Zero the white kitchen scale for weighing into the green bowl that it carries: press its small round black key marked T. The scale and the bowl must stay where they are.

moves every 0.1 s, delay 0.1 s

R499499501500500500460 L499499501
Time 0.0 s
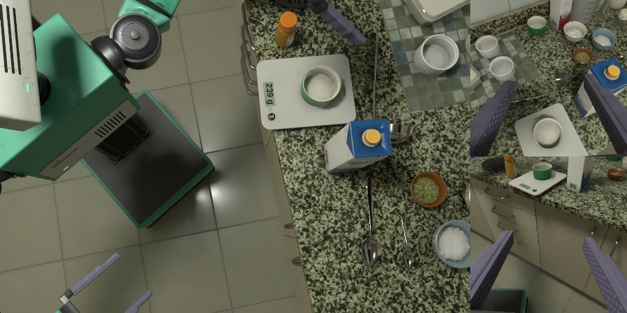C581 R456694224566540564566510426080e366712214 L556653330574561472472490405080e484669387

R503500508499501500460
R509502519499502501460
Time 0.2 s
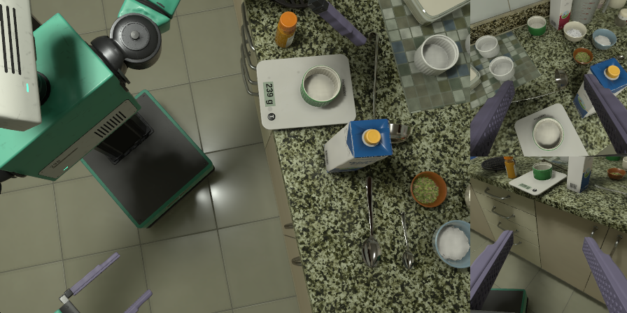C581 R457694227566541563566510425041e365712214 L556653330574561472472490405080e484669387

R516504531498504502460
R521505540497505503460
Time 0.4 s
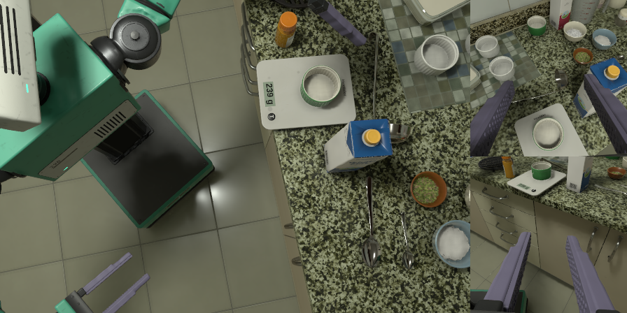C581 R460695232567542561564510424019e366713215 L556653330574561472472490405080e484669387

R524506545496505503500
R525507546497505503500 L499499500
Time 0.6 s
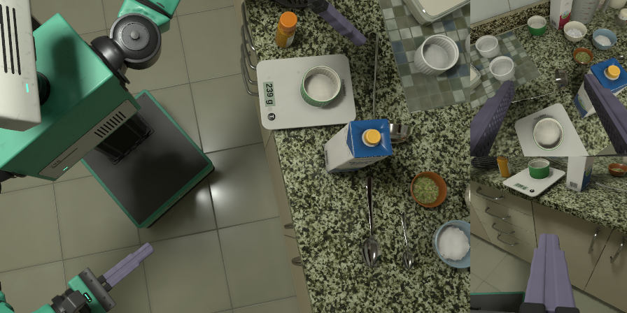C581 R467697244568547557560509420000e368713214 L556653330574561472472490404080e484669387

R526508546497506503500
R526508545497506502500
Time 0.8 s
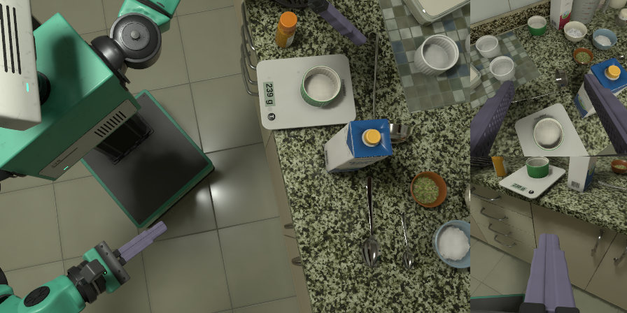C581 R473699253569549552556509418000e373713213 L556653330574561472472490404080e484669387

R525508545497506502500
R525509545496506503500e542498499
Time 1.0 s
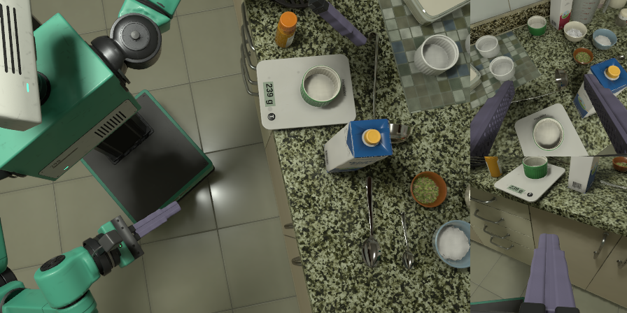C581 R478701263570552548552508415000e380712212 L556653330574561472472490404080e484669387

R526510545496506503500
R526511544497506503500
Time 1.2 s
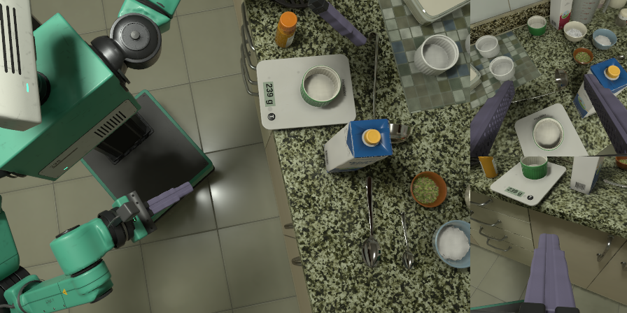C581 R484703273571555544549507413000e391712213 L556653330574561472472490404080e484669387

R526513543497505503500
R526514542496505503500 L498499500
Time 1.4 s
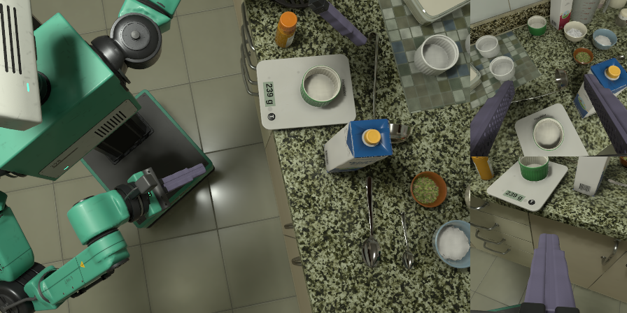C581 R489705279571557541546506411000e401710215 L557653330574561472472490404080e484669387

R527516541496506503500
R527518540496506503500
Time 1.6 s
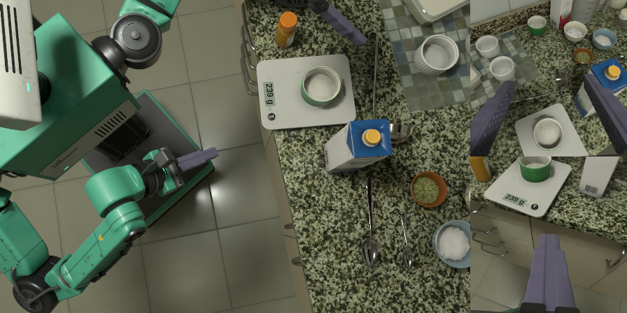C581 R497710290571561535541504409000e412709219 L556653330574561472472490404080e484669387

R528520539497506503500
R528524537497506503500
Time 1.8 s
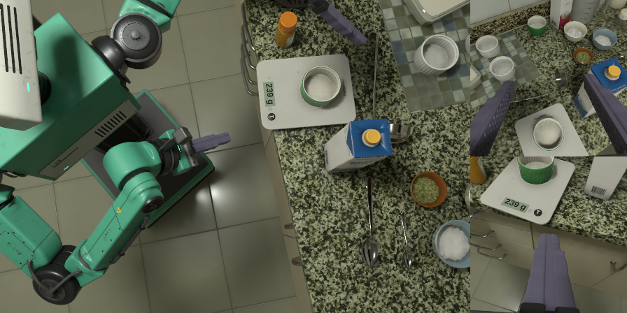C581 R501713297571563532538504408000e420707225 L556653330574561472472490404080e484669387

R526526531497506502500
R523526524497505502500
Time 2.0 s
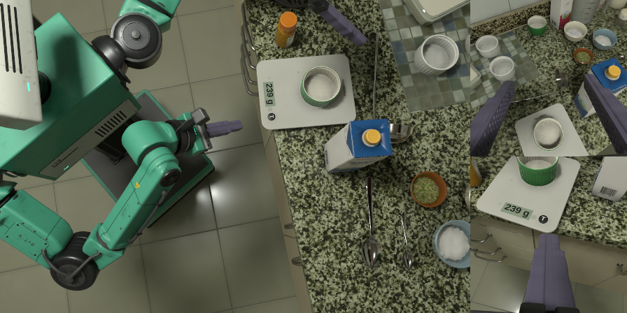C581 R507719304571565528534502406000e427707232 L557653330574561472472490404080e484669387

R519524516497504502500
R514521509498503502500
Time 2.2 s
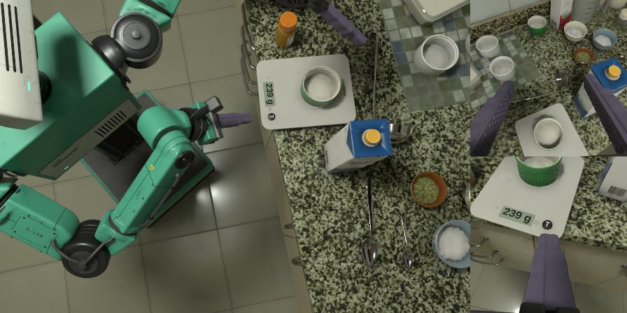C581 R512724308571567524532501405000e430707237 L557653330574561472472490404080e484669387

R507514503499502501500
R502505500
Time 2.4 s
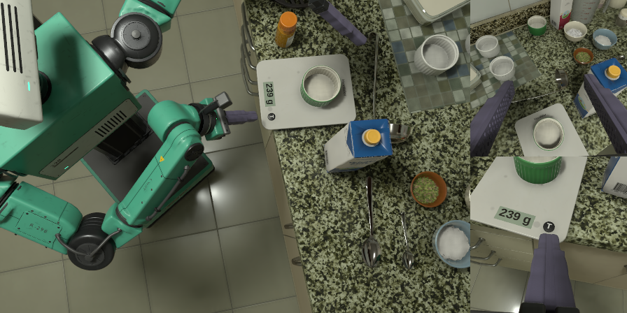C581 R514728309570568522530500405000e431707239 L557653330574561472472490404080e484669387

hold
hold
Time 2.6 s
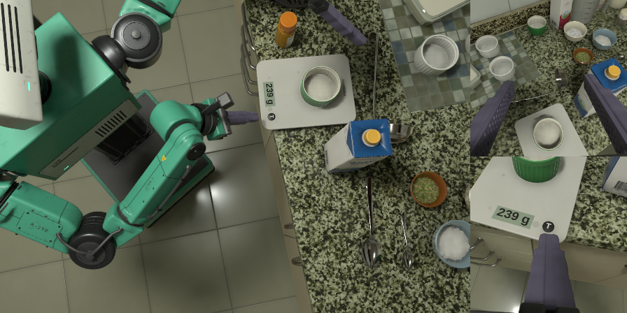C581 R514728309570567522530500405000e431707239 L556653330574561472472490405080e484669387

hold
hold
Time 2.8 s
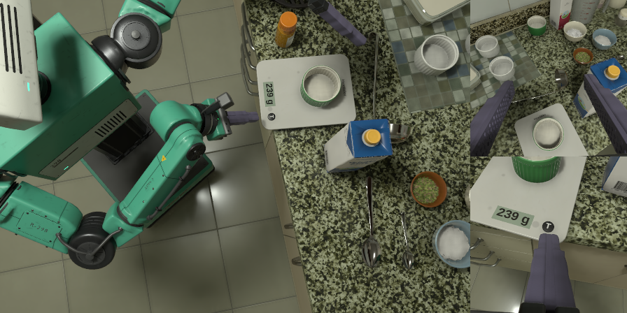C581 R514728309570567522530500405000e431707239 L556653330574561472472490405080e484669387

hold
R498499500
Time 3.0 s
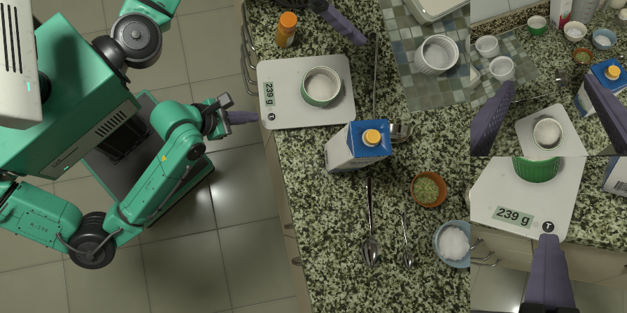C581 R514728309570567522530500405000e431707239 L557653330574561472472490405080e484669387

hold
R498499500
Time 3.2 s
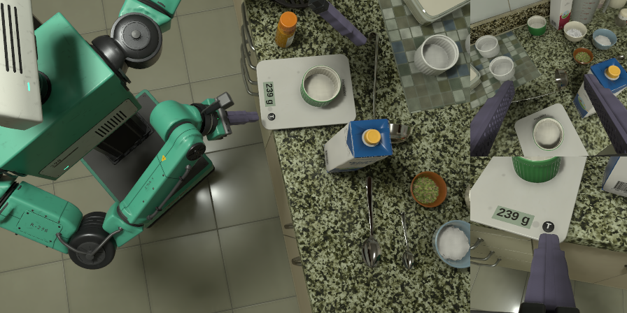C581 R514728309570567522530500405000e431707239 L556653330574561472472490405080e484669387

hold
hold
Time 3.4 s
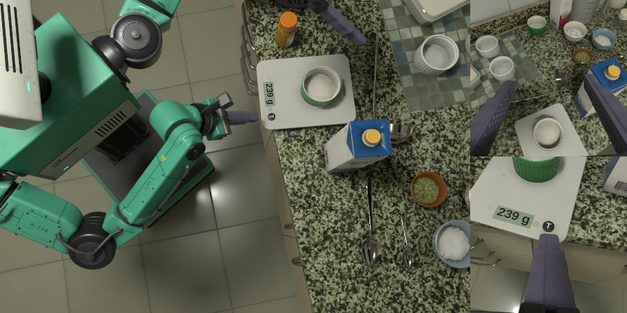C581 R514728309570567522530500405000e431707239 L556653330574561472472490405080e484669387

R508502503
R517505506
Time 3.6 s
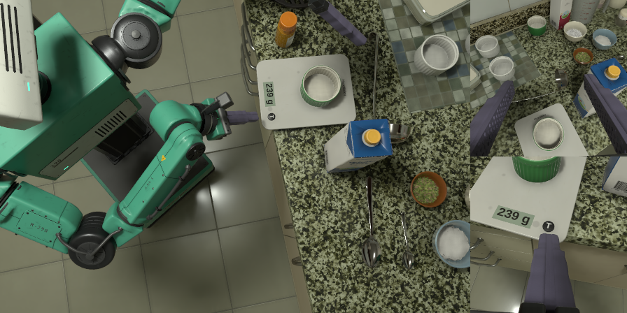C581 R515728309570567522530500405000e432707240 L556653330574561472472490405080e484669387

R521509507
R520512507
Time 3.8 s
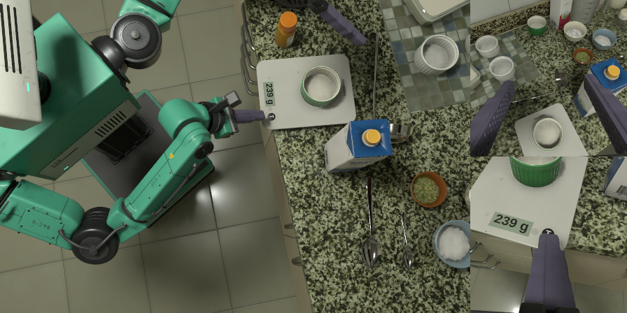C581 R522731311570568522530500405000e433707243 L557653330574561472472490404080e484669387

R515513505e506495509
R510513503e504496505
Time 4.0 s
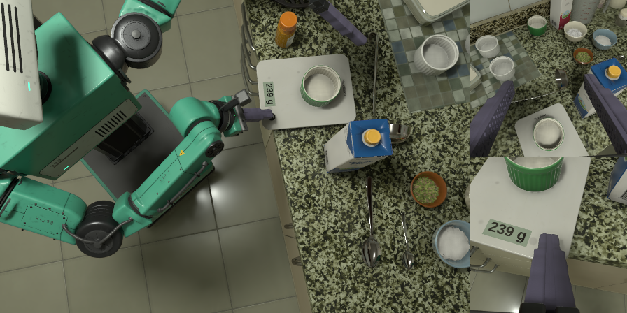C581 R524734312570568522530500405000e435706245 L557653330574561472472490404080e484669387

R505511501
R500508501
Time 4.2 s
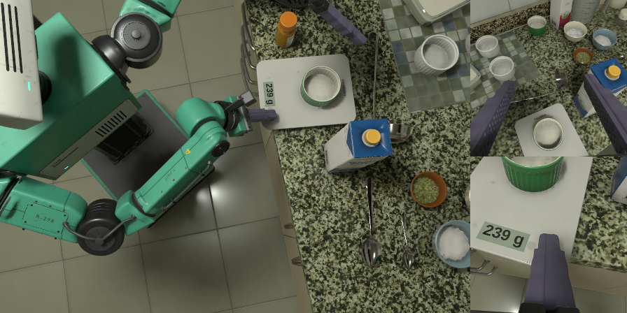C581 R526737312570568522530500405000e435706246 L556653330574561472472490404080e484669387

R499506501
R499505500
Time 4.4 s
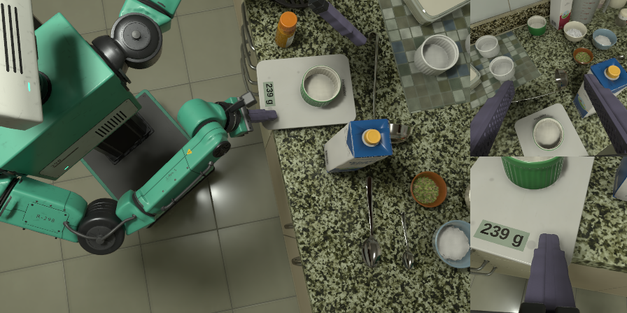C581 R526738312570567522530500405000e435707246 L556653330574561472472490404080e484669387

R499504500
R498504499
